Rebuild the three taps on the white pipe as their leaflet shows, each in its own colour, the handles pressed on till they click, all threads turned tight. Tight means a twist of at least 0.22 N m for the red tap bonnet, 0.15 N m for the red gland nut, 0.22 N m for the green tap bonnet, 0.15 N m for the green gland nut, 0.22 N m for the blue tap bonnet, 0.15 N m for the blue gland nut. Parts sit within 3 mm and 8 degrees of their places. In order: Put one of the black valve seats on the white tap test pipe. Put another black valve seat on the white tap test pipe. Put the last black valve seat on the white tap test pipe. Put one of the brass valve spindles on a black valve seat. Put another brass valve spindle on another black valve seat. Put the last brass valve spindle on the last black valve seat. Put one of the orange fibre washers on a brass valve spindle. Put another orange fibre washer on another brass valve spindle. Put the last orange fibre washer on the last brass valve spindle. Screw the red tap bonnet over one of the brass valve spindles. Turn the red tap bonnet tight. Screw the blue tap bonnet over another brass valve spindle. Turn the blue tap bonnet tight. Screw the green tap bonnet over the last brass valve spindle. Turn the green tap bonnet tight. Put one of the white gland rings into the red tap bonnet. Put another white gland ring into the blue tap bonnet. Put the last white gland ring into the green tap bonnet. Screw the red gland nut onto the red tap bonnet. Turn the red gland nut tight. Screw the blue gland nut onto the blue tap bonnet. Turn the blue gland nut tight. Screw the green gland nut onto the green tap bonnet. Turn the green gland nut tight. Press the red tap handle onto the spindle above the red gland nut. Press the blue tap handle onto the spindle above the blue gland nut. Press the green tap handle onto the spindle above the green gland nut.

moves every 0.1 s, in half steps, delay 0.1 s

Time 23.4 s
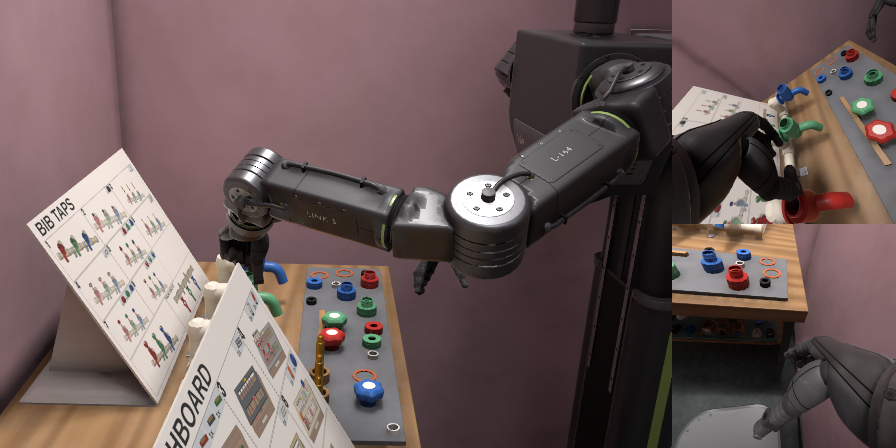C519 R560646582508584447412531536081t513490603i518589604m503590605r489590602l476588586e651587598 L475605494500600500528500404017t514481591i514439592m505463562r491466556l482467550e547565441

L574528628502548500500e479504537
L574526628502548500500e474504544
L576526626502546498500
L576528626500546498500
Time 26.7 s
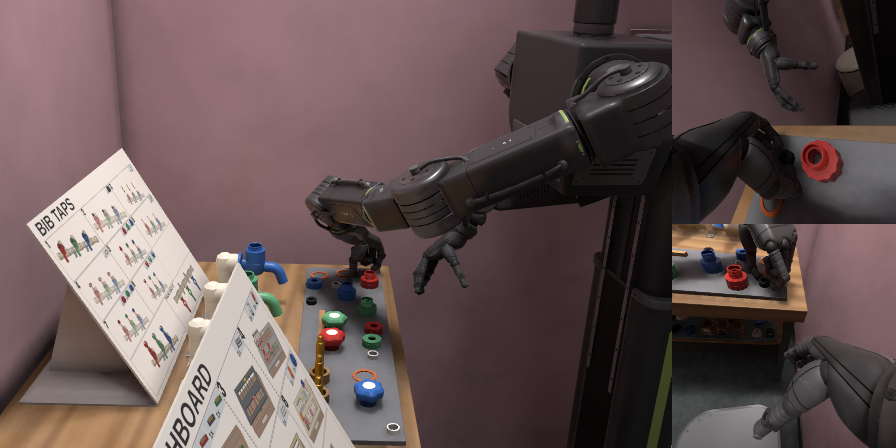C519 R560647582508584446412531536081t513490603i518589604m503590605r489590602l476588586e651587598 L521638575500600500430500428016t514480591i514441592m505463562r491466556l482467550e539574499

Li500505500
Lt500499500i500505500
Lt501498500i501505500
Lt500501499i500501499
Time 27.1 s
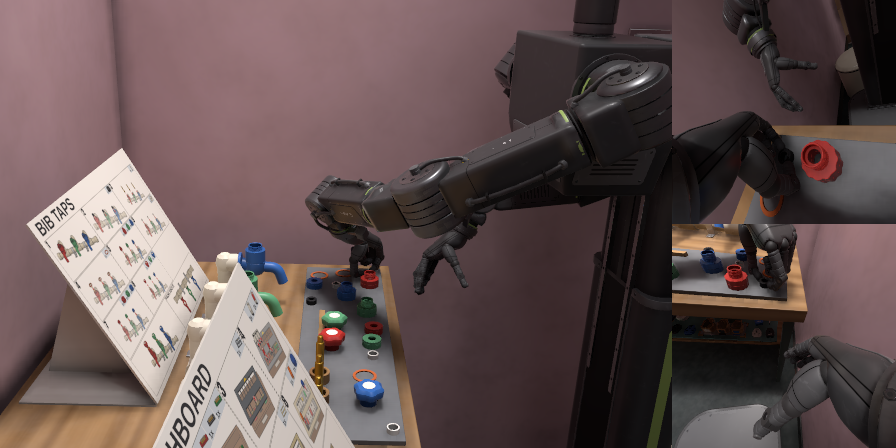C519 R560647582508584446412531536081t513490603i518589604m503590605r489590602l476588586e651587598 L521638574500600500430500428009t514476591i515447592m505463562r491466556l482467550e539574499

Lt500498498i500503498m500500499r500500499l500500499
Lt500495498i501505497m500500497r500500497l501500498
L502496500t500494498i501506497
L502484500m500500497l501500498
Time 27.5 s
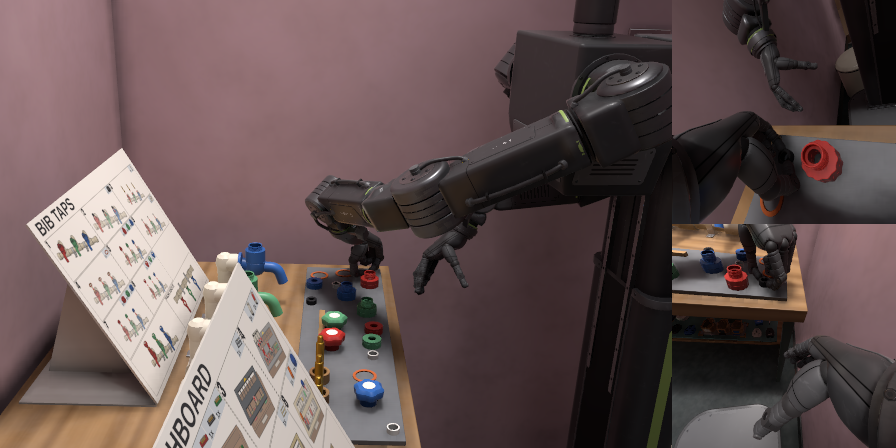C519 R560647582508584446412531536081t513490603i518589604m503590605r489590602l476588586e651587598 L521638574500600500430500428007t514476590i515449591m505463561r491466555l482467549e539574499

L502470500t501493498i501507498m500500497r500500498l501500498
L502464498r500500498
L502464498i501507497m500500497r500500498l500500498
L502474498
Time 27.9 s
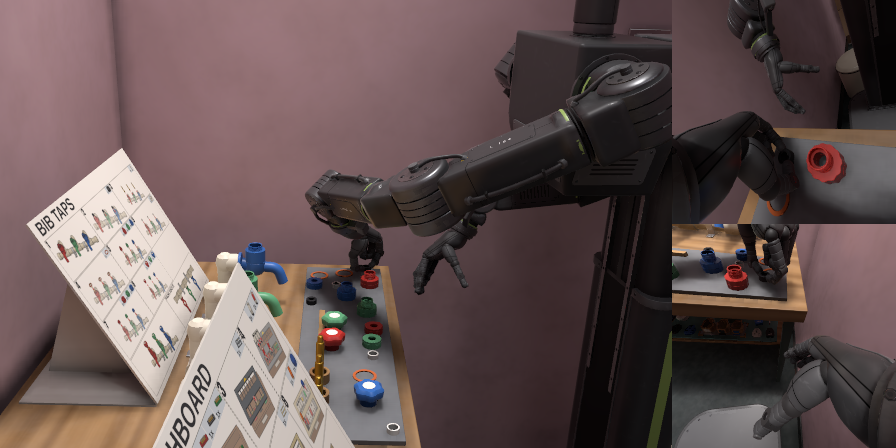C519 R560647582508584446412531536081t513490603i518589604m503590605r489590602l476588586e651587598 L521636575500600500430500428007t514475590i515449592m506463558r491466552l483467547e538573498

Lt501493497m500500498r500500498l500500498
Lm500500498r500500498
hold
hold
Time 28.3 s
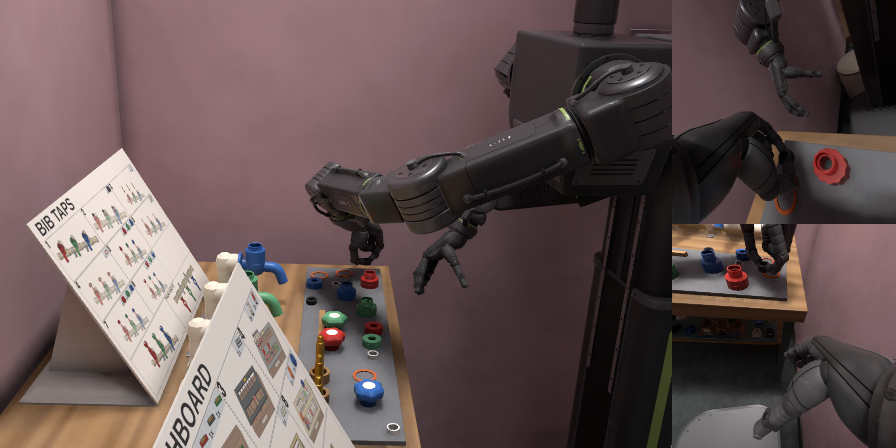C519 R560647582508584446412531536081t513490603i518589604m503590605r489590602l476588586e651587598 L521632575500600500430500428007t514475591i515449592m506463554r492466549l482467545e537572497

L495494493500496500500m500499498r500499498l500499499
L483488487500488500500
L465478478500478500500e488482472
L452468473500468500500
L440460467500462500500
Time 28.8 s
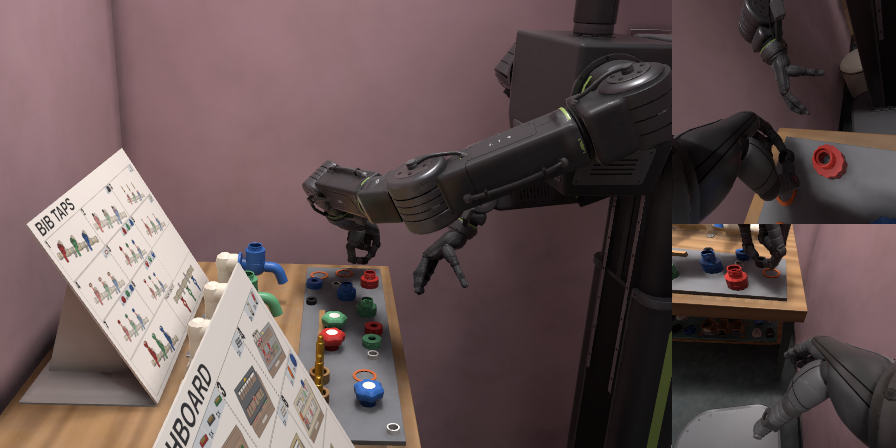C519 R560647582508584446412531536081t513490603i518589604m503590605r489590602l476588586e651587598 L519630573500600500434500425007t514475591i515449592m506462552r492466548l482466543e537571495

L438456463500458500500
L435454462500458500500
L435454462500458500500
L436454464500458500500
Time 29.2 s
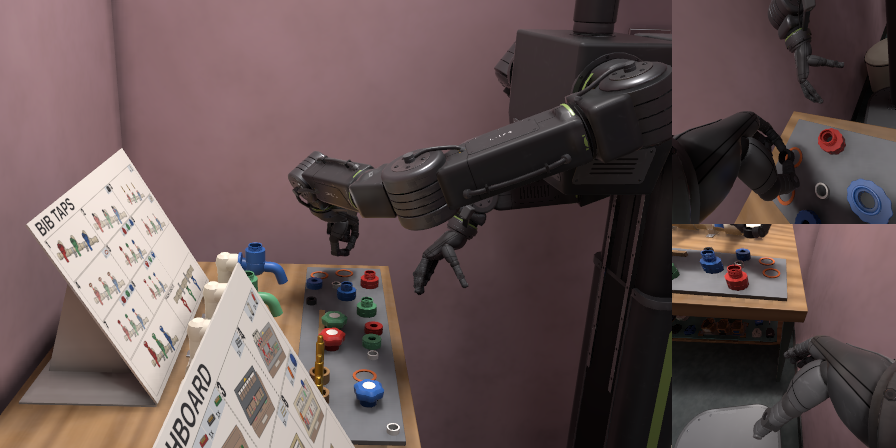C519 R560647582508584446412531536081t513490603i518589604m503590605r489590602l476588586e651587598 L508624568500600500452500412007t514475591i515449592m506462552r492466548l482466543e534567488

L436454464500456502500
L435454462500456502500
L435454462500458502500
L433456462500458500500e490468471
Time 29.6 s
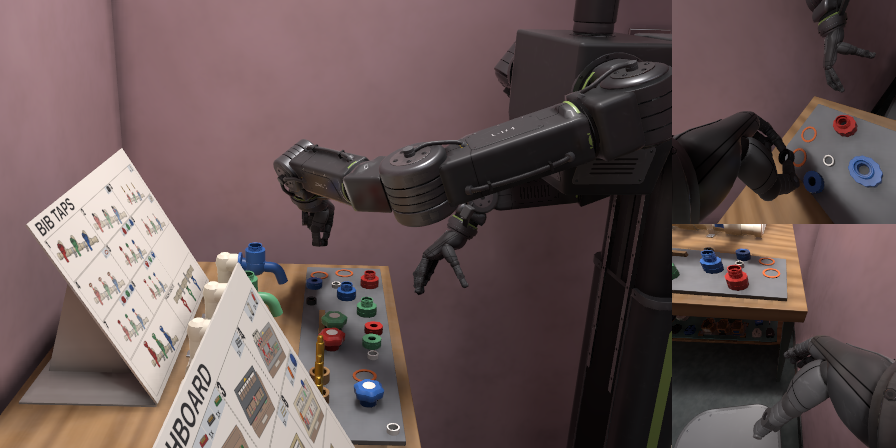C519 R560647582508584446412531536081t513490603i518589604m503590605r489590602l476588586e651587598 L498617562500600500475500403007t514475591i515449592m506462552r492466548l482466543e533563481

L433458462500458500500e491466473
L433460462500456500500
L433462460500456500500
L431468461500458502500
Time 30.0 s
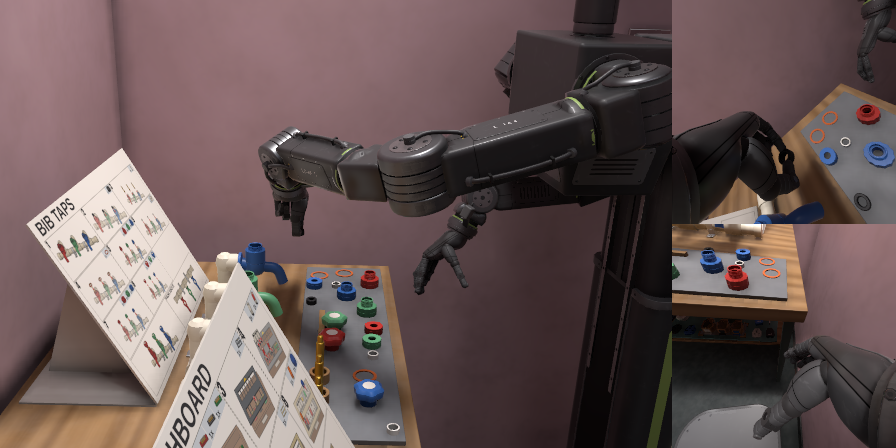C519 R560646582508584447412531536081t513490603i518589604m503590605r489590602l476588586e651587598 L486610556500600500499500400007t514475591i515449592m506462552r492466548l482466543e531558477

L431472461500458502500
L435484462500462502500
L442494467500466500500
L456502474500474500500
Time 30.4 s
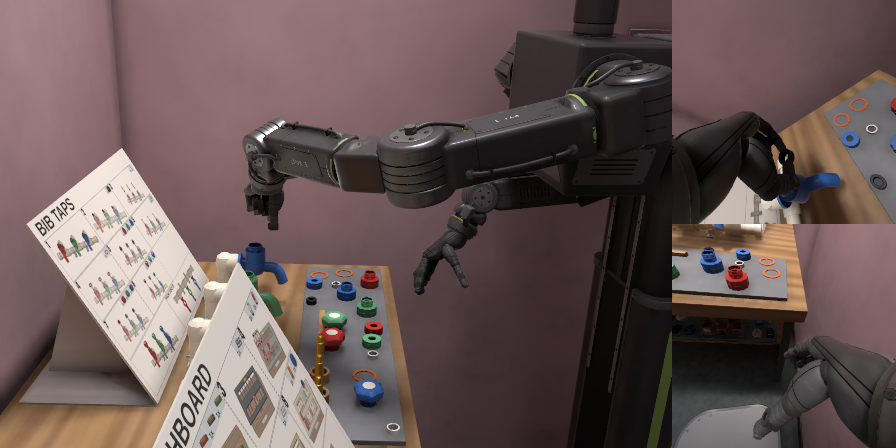C519 R560646582508584447412531536081t513490603i518589604m503590605r489590602l476588586e651587598 L475605549500600500522500403007t514475591i515449592m506462552r492466548l482466543e530555475

L470508484500482502500
L486506491500488502500
hold
L500500498
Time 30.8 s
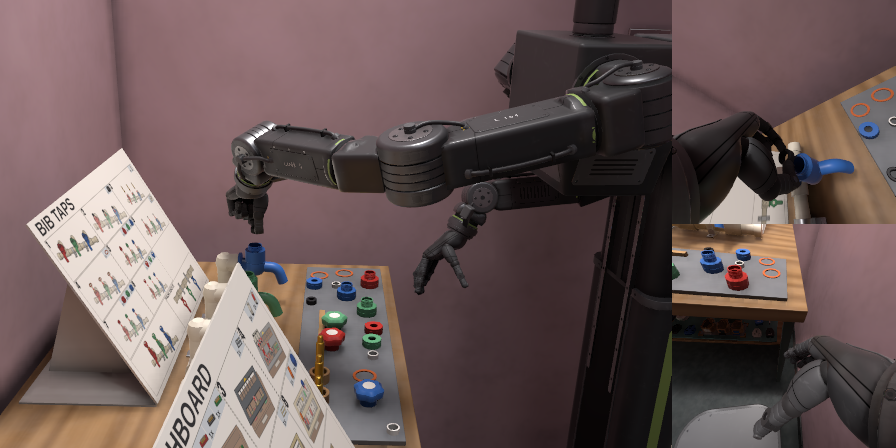C519 R560646582508584447412531536081t513490603i518589604m503590605r489590602l476588586e651587598 L469606546500600500534500406007t514475591i515449592m506462552r492466548l482466543e530555475

hold
hold
hold
L502508500
L502518500
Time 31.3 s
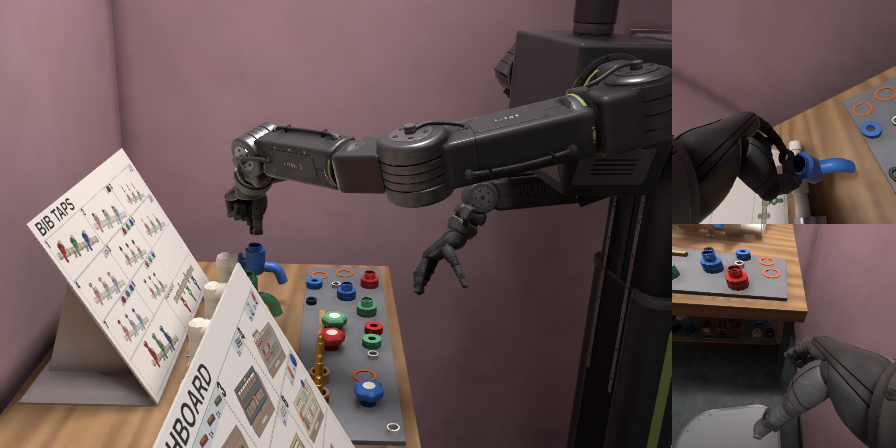C519 R560646582508584447412531536081t513490603i518589604m503590605r489590602l476588586e651587598 L469606546500600500535500406007t514475591i515449592m506462552r492466548l482466543e530555475

L502524500
L502524500
L504520499
L504514499
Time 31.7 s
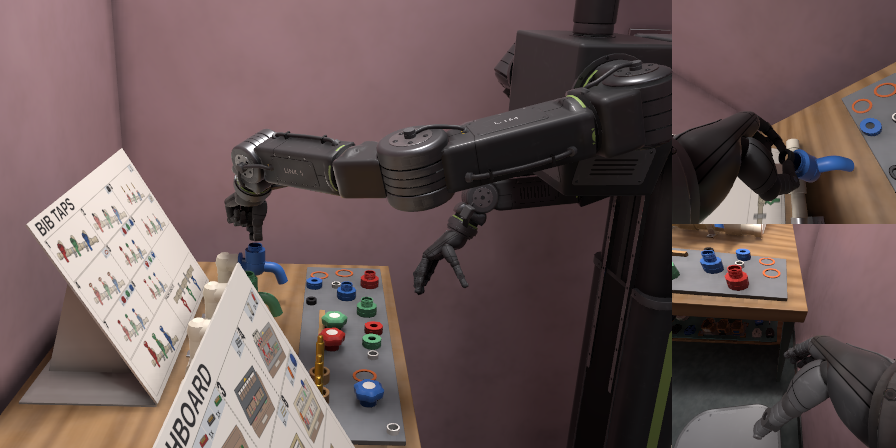C519 R560646582508584447412531536081t513490603i518589604m503590605r489590602l476588586e651587598 L468610546500600500535500407007t514475591i515449592m506462552r492466548l482466543e531557476

L502508500
hold
L502502502
hold
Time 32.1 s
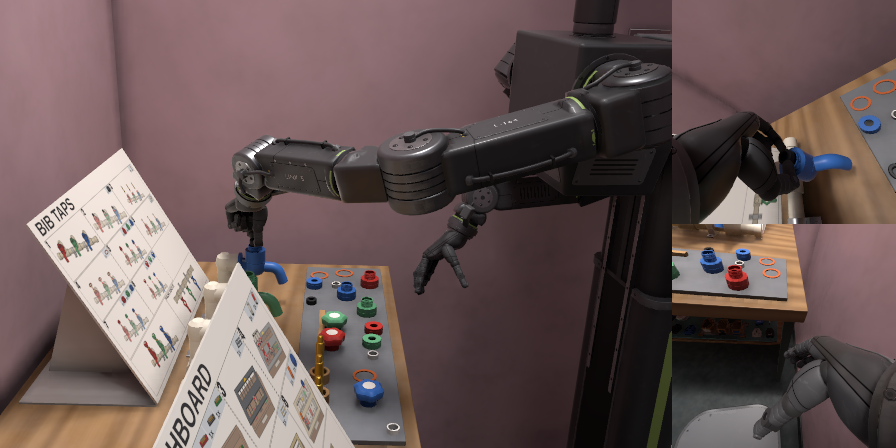C519 R560646582508584447412531536081t513490603i518589604m503590605r489590602l476588586e651587598 L469612546500600500535500406007t514475591i515449592m506462552r492466548l482466543e531558477

L504500499
L504500497
L503500495
hold
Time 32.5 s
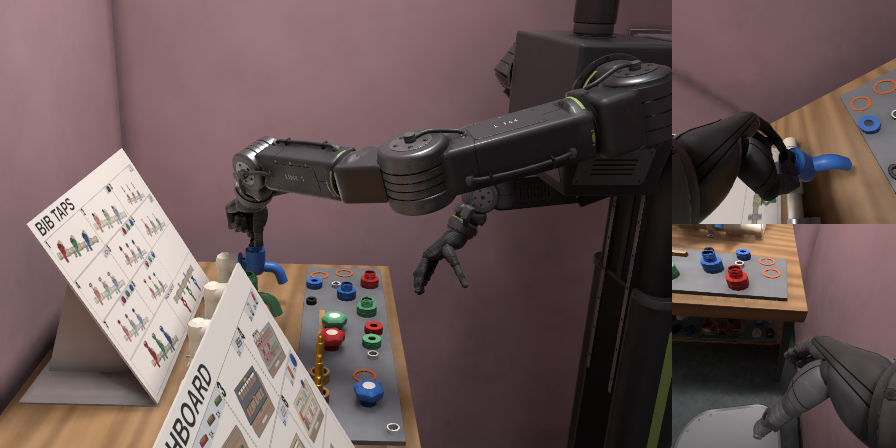C519 R560646582508584447412531536081t513490603i518589604m503590605r489590602l476588586e651587598 L469612546500600500535500406007t514475591i515449592m506462552r492466548l482466543e531558477

L502500498
L500500498
L500500500
L500498502
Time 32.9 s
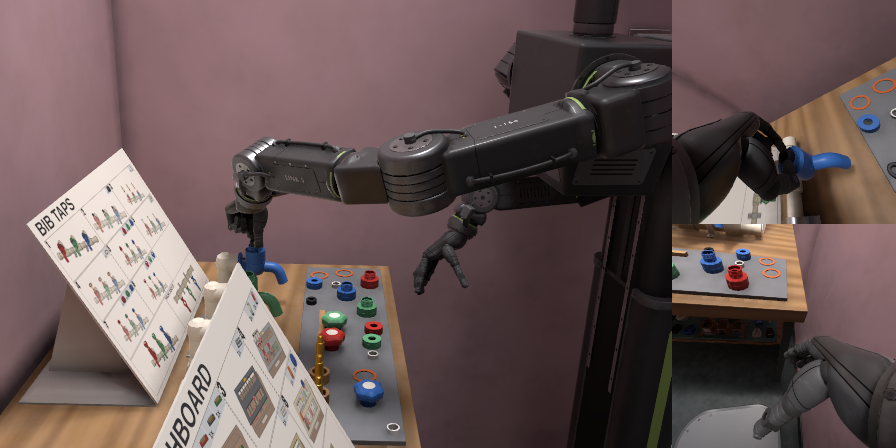C519 R560646582508584447412531536081t513490603i518589604m503590605r489590602l476588586e651587598 L469612546500600500535500406007t514475591i515449592m506462552r492466548l482466543e531558476

hold
L502498502
hold
L502500500t501495498i501505498r500499500l500499500
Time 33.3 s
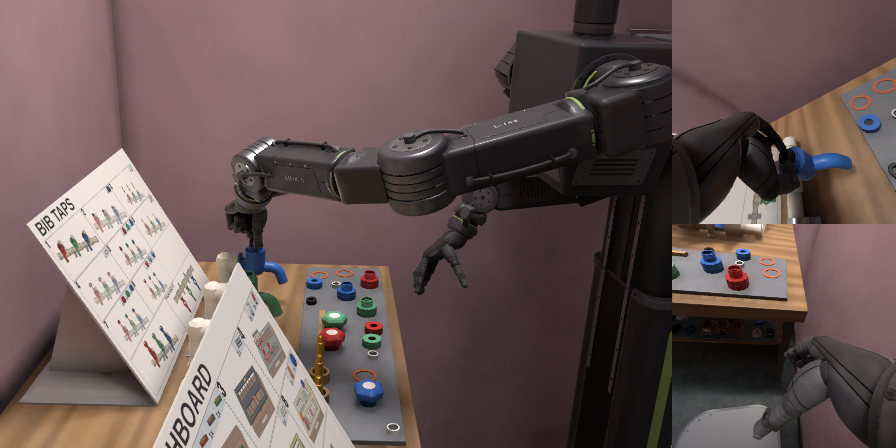C519 R560646582508584447412531536081t513490603i518589604m503590605r489590602l476588586e651587598 L468612546500600500535500406007t515475591i515449592m506462552r492466548l482466543e531558477

Lt500498499i500502499
L502500500500502500500t500501500i500499500r500501500l500501500
Lt500502500r500501500l500501500
Lt500503500i500498500
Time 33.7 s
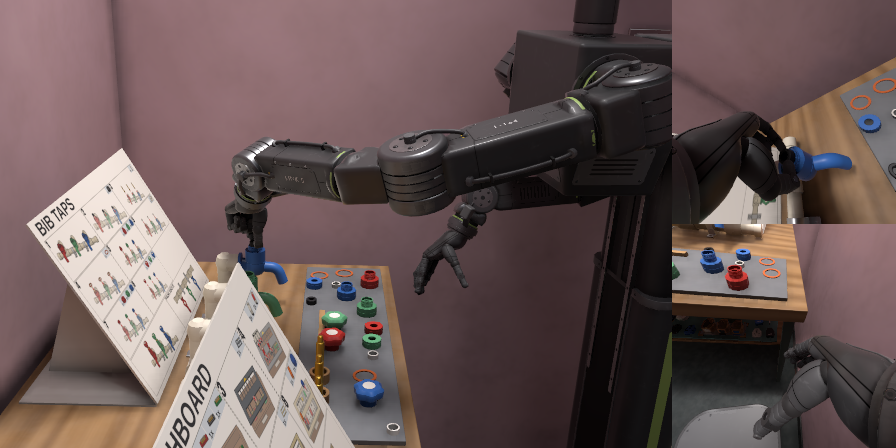C519 R560646582508584447412531536081t513490603i518589604m503590605r489590602l476588586e651587598 L468612546500600500535500406008t515476591i515449592m506462552r492465548l482466543e531558477

Lt500503500i500497500
Lt499506501i499492500m500500502r500500501l500500501
Lt499504500m500501505l501501502
L504496497r500499504l501501504
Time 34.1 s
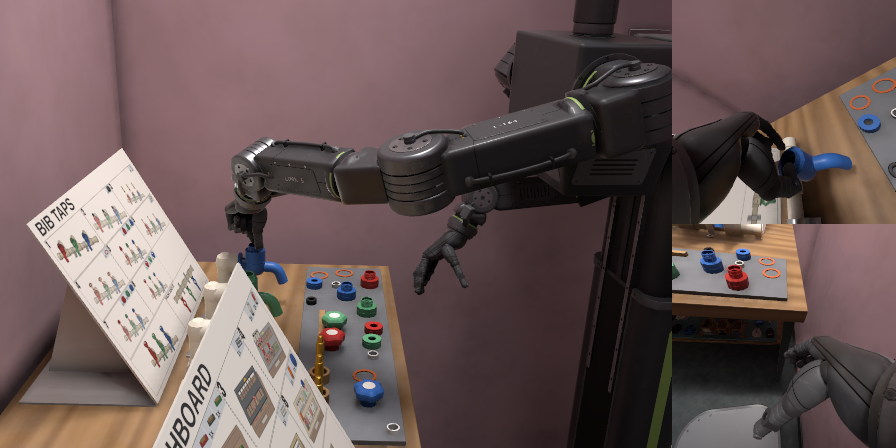C519 R560647582508584447412531536081t513490603i518589604m503590605r489590602l476588586e651587598 L468613546500600500535500406012t515479591i515446592m506462552r492466548l482466543e531558477

L504486497t500499499m500500505r500500504
L502470498m500500505e495478493
L502454500m500500505l500500501
L502442500r500500502l500500501
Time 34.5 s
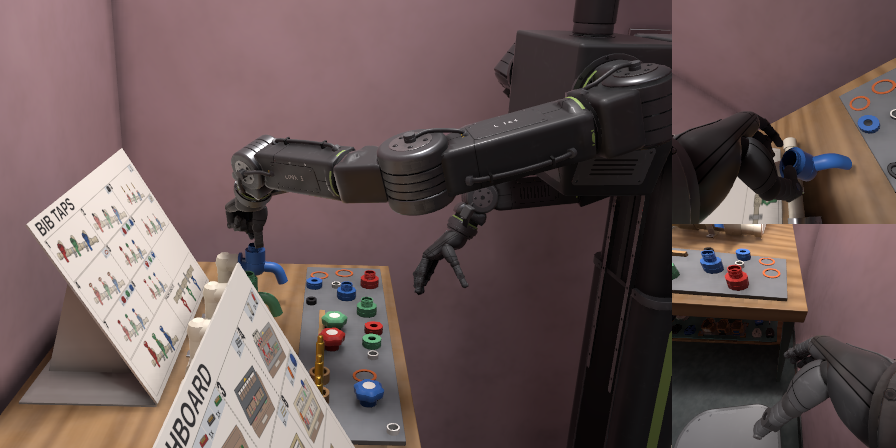C519 R560646582508584447412531536081t513490603i518589604m503590605r489590602l476588586e651587598 L469611546500600500535500406017t514481590i514440592m506463559r492466552l482467547e531558476

L504446499l500500501
L502456500500498500500l500500501
L502474500r500500502l500500501
Ll500500501
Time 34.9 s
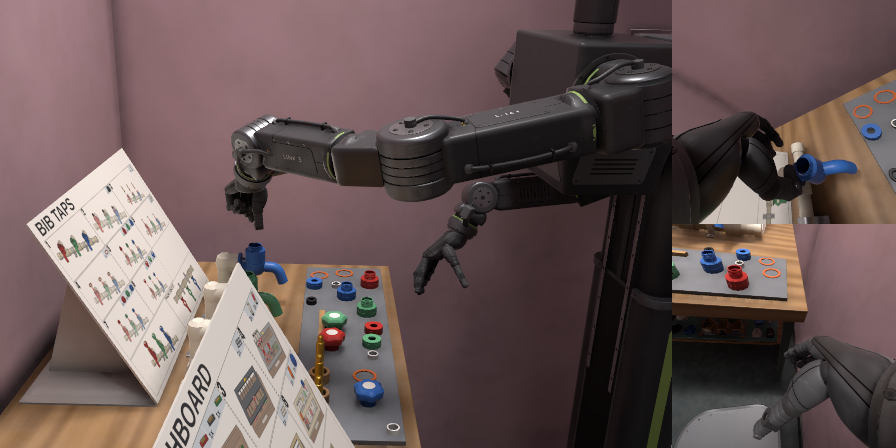C519 R560647582508584447412531536081t513490603i518589604m503590605r489590602l476588586e651587598 L469603546500600500535500406017t514481590i514440592m506463562r492466554l482468548e530553475

L502494500500500500500l500500501
hold
hold
L511508496500496500500t500501501i500499500
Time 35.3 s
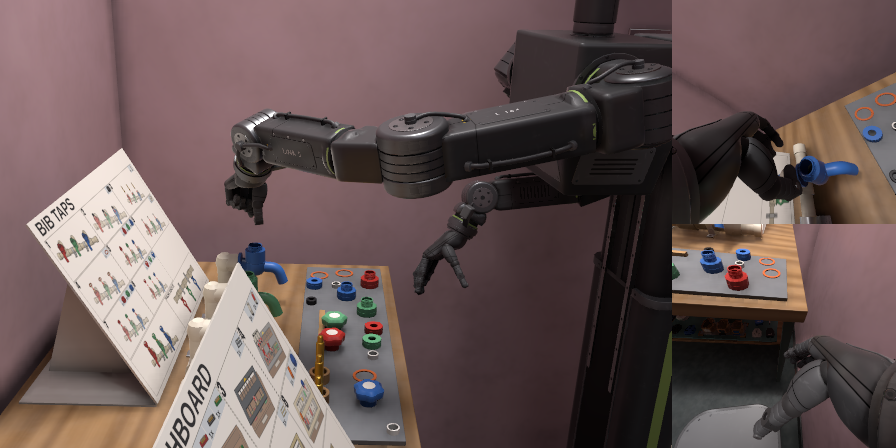C519 R560646582508584447412531536081t513490603i518589604m503590605r489590602l476588586e651587598 L469601546500600500535500406017t514481590i514440592m506463562r492466555l482468550e530552474

L523518493500490500500
L546532485500482500500t500501500
L569542480500474500500
L591554476500468500500
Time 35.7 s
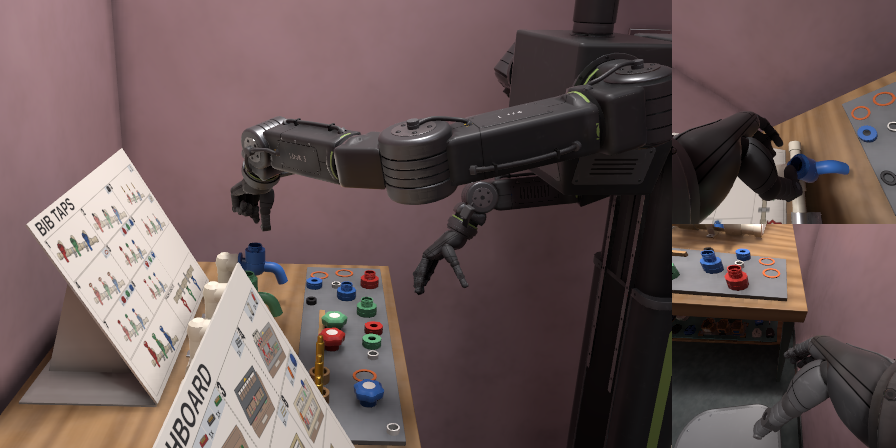C519 R560647582508584446412531536081t513490603i518589604m503590605r489590602l476588586e651587598 L473605545500600500541500409018t514482591i514439592m506463562r492466555l482468550e530553471

L599562476500464500500
L596574483502464500500
L584580489502464498500e524540467
L561580498502468498500
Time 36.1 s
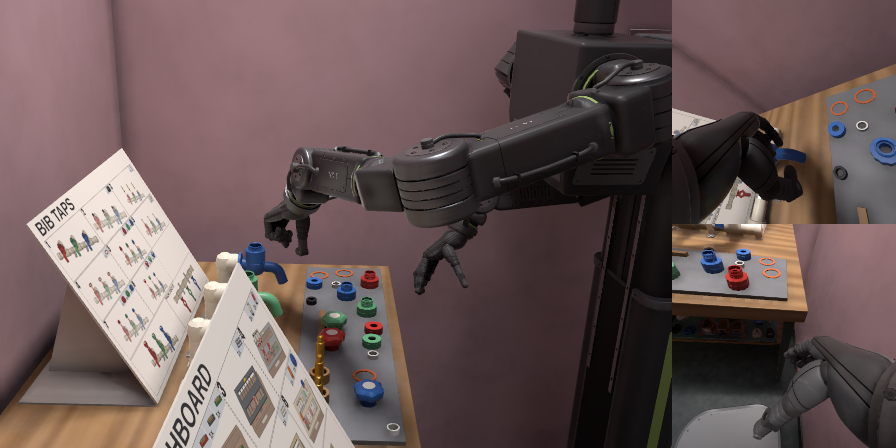C519 R560646582508584447412531536081t513490603i518589604m503590605r489590602l476588586e651587598 L487615541499600499558500419018t514482590i514439592m506463562r492466555l482468550e535556458

L541572502502474500500
L523560504500480500500
L513542504500486500500
L507524503
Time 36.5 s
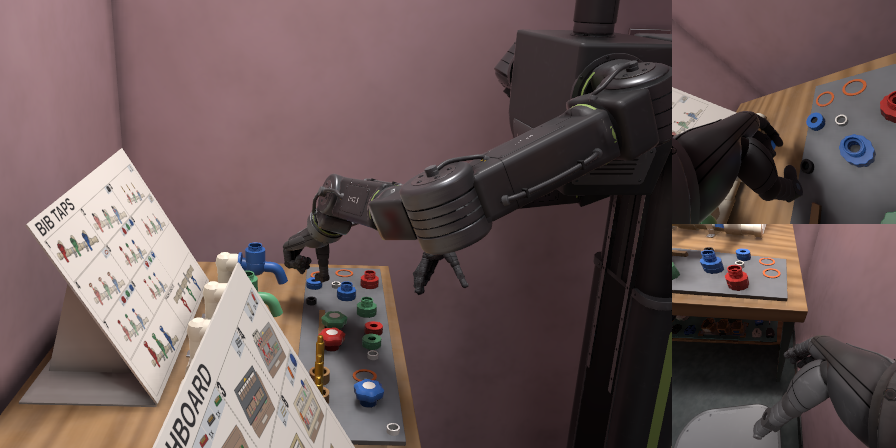C519 R560646582508584447412531536081t513490603i518589604m503590605r489590602l476588586e651587598 L494627541500600500570500428018t514482590i514439592m506463562r492466555l482468550e538564457

hold
hold
L502500500
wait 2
L502512498
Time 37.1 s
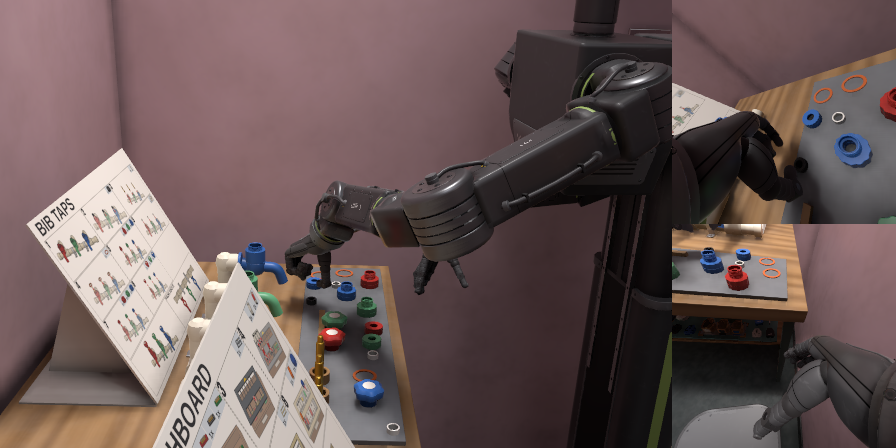C519 R560646582508584447412531536081t513490603i518589604m503590605r489590602l476588586e651587598 L494629542500600500571500430018t514482590i514439592m506463562r492466555l482468550e539566458

L502524498
L502538498
L502542500
L502538500
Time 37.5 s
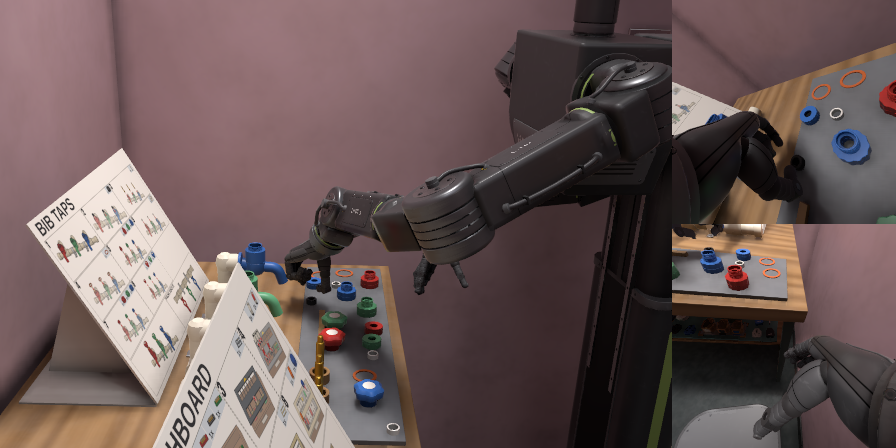C519 R560646582508584447412531536081t513490603i518589604m503590605r489590602l476588586e651587598 L494631541500600500571500430018t514482590i514439592m506463562r492466555l482468550e539568458

L502528500
L502518500
hold
hold
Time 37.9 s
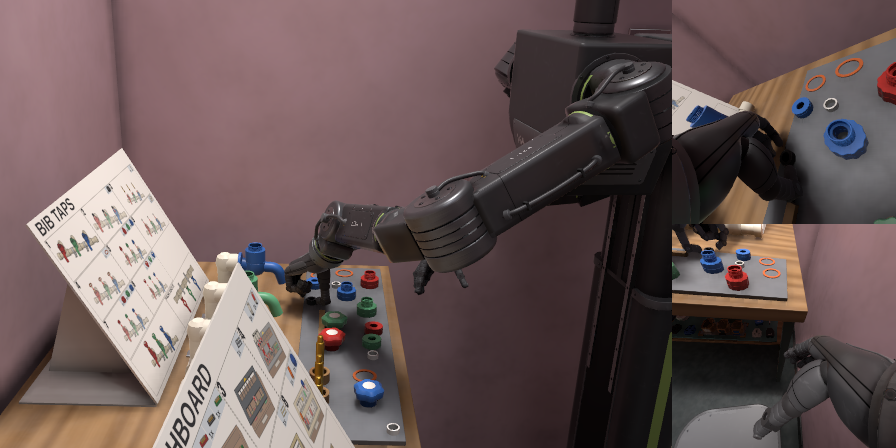C519 R560646582508584447412531536081t513490603i518589604m503590605r489590602l476588586e651587598 L494638542500600500571500430018t514482590i514439592m506463562r492466555l482468550e540571460

Lt500497500i500503500
L502498500t500495500i500505500
Li500505500
Li501505500
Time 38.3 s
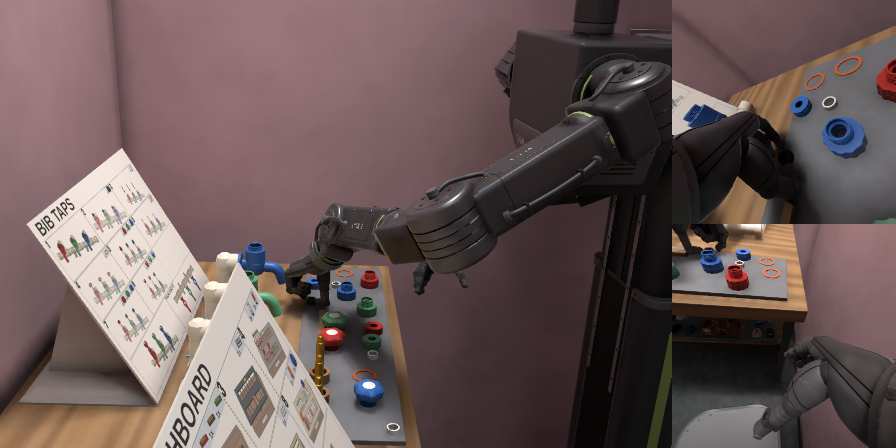C519 R560646582508584447412531536081t513490603i518589604m503590605r489590602l476588586e651587598 L494638542500600500571500430013t514479590i514442592m506463562r492466555l482468550e540571460

Li501505500
Lt501499500i501505500
Lt500498500i500505500
Lt500500499i500501499
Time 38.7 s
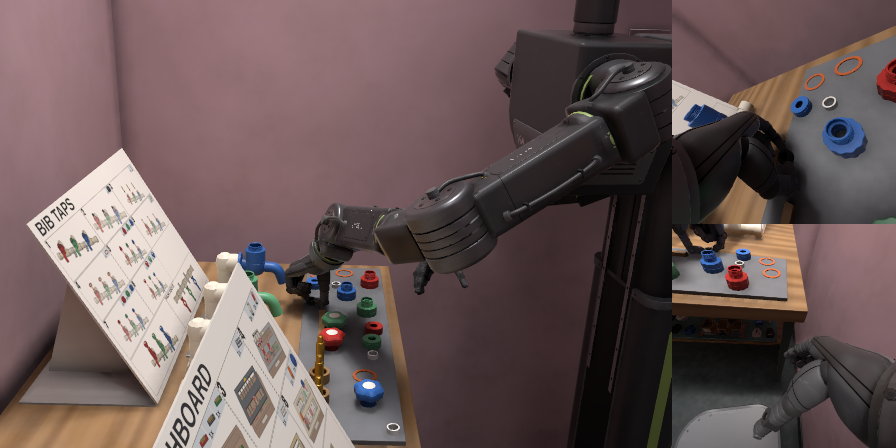C519 R560646582508584447412531536081t513490603i518589604m503590605r489590602l476588586e651587598 L494638541500600500571500430009t514477591i515447592m506463562r492466555l482468550e540571460

Lt500497499i501503498m500500498r500500498l501499499
Lt500496498i501504497m500500497l501500498
L502496500t501495498i501505498r500500497
L502484500t500495498i500506498m500500497l500500498
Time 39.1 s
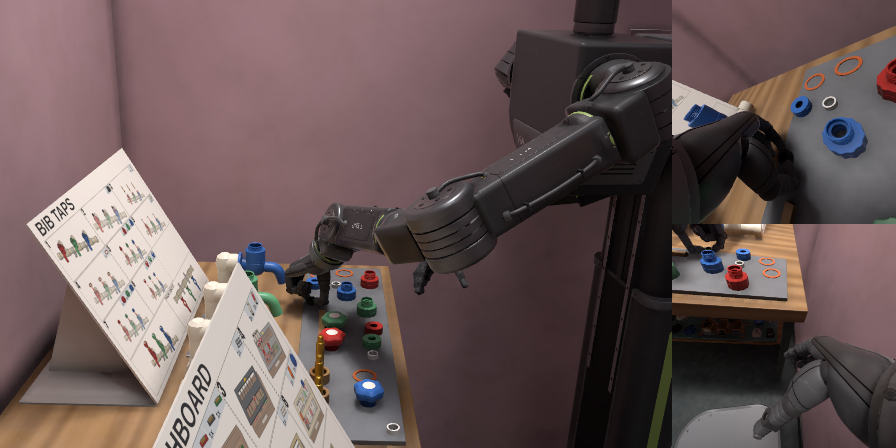C519 R560646582508584447412531536081t513490603i518589604m503590605r489590602l476588586e651587598 L494638541500600500571500430008t514476590i515448591m506463560r492466554l482467548e540571460

L502470500m500500497r500500498l501500498
L502464500r500500498
L502464500t500498499i501504498m500500497r500500498l500500498
L502474500r500500498
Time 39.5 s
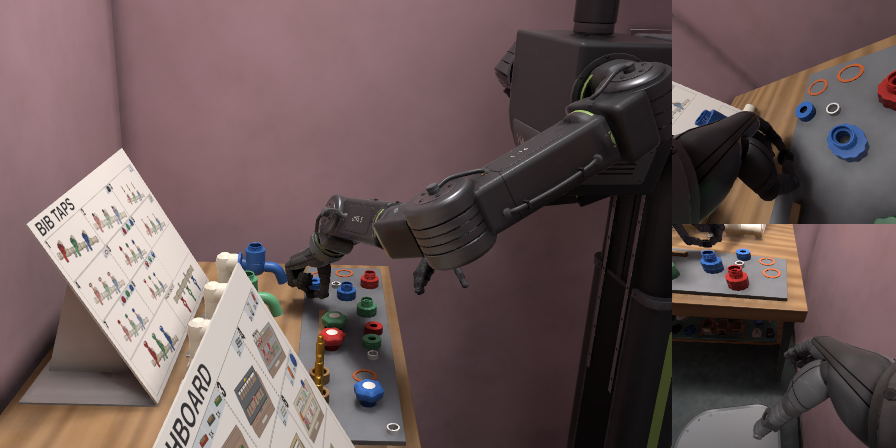C519 R560646582508584447412531536081t513490603i518589604m503590605r489590602l476588586e651587598 L494634542500600500571500430007t514475590i515448592m506463557r492466551l483467546e540570459

Lr499499498l500499499
L502494500l500499500
hold
hold
L501484496500496500500
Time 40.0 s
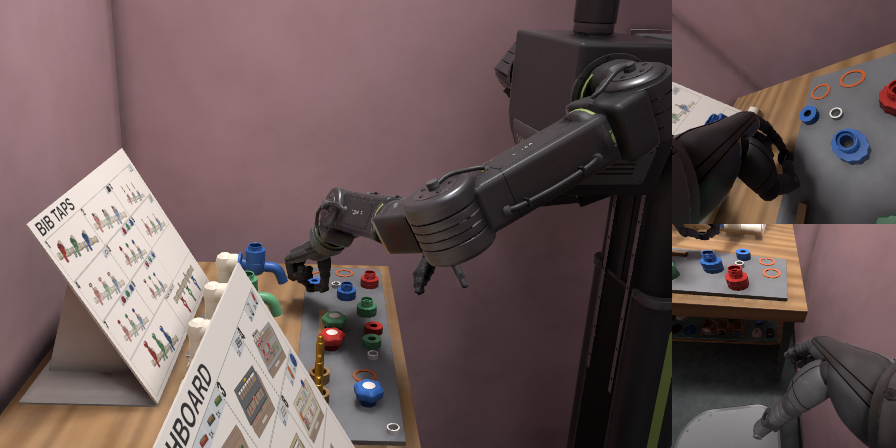C519 R560646582508584447412531536081t513490603i518589604m503590605r489590602l476588586e651587598 L494632541500600500571500430007t515475590i515448592m506463555r491465549l482466545e539568458

L502468487500490500500e497482486
L500444469500482500500i501505498
L496428450500474500500t500497499l500500499
L486418431500468500500r500499499
